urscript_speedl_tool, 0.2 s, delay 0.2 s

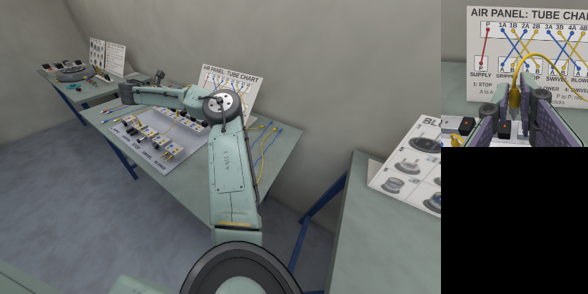R -179 302 687, 53 33 78, 83 -2 -56, 12. Base. Camera 1354, 0 69 72, 100 0 0

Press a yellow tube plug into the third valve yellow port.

speedl(in_tool([-0.176, -0.033, 0.035, -0.04, 0.21, 0.00]), a=5)
rq_move(255)
set_base([0.000, 0.000, 0.00])
